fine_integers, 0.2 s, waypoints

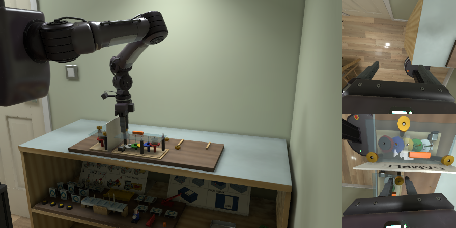R 455 -212 106, 0 0 -100, 98 18 0, 32. L 480 421 289, 0 0 -100, 0 -100 0, 110. Base. Camera -648 -799 497, 92 31 -25, 32 -95 0
45541,-21226,10648,-20057,-24178,-10,3181,48028,42092,28893,-31415,-1,38,11000,0,0,0

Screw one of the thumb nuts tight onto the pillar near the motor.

45598,-21171,10624,-15364,-27413,11,3181,48063,42128,28966,-31409,-1,15,11000,3,-9,5
